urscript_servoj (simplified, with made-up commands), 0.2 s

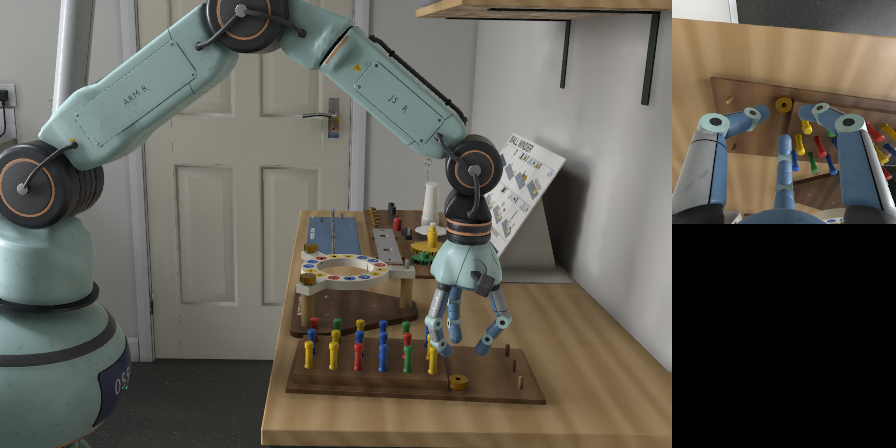R joints 8 37 82 2 51 -162, 552 -81 81, 0 0 -100, -89 45 0, 39, tips 0 -28 146, 24 14 147, -23 14 147. Torso joints 243. Base. Camera 350 -990 485, 2 97 -25, 100 -2 2
servoj([0.1411, 0.6455, 1.4390, 0.0306, 0.8943, -2.8315])
rq_move(185)
set_thumb([0.000, -0.028, 0.146])
set_index([0.024, 0.014, 0.147])
set_middle([-0.023, 0.014, 0.147])
set_torso([0.243])
set_base([0.000, 0.000, 0.0000])

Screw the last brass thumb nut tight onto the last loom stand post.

servoj([0.1405, 0.6737, 1.4439, 0.0318, 0.8614, -2.8320])
rq_move(184)
set_thumb([0.000, -0.029, 0.146])
set_middle([-0.023, 0.015, 0.147])
